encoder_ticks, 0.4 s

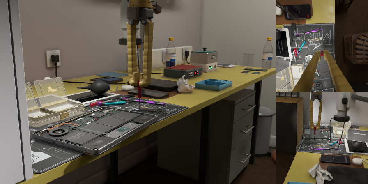R joints 15 26 109 0 44 76, 765 -200 115, 0 0 -100, -100 1 0, 12. Camera 305 569 274, 51 -84 -22, -86 -52 0
2219,2346,3293,2048,2553,2910,12

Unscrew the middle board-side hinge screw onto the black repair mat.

2222,2341,3307,2048,2545,2905,0
